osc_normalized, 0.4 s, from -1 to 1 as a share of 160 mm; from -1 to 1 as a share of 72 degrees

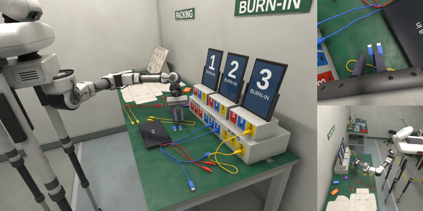R 750 -28 51, -12 -49 -87, -97 24 0, 24. Base. Camera 457 -784 546, 22 87 -45, 95 -29 -10

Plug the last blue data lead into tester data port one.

[-0.005, -0.058, -0.143, 0.000, 0.000, -0.031, 0.57, 0.000, 0.000, 0.000]
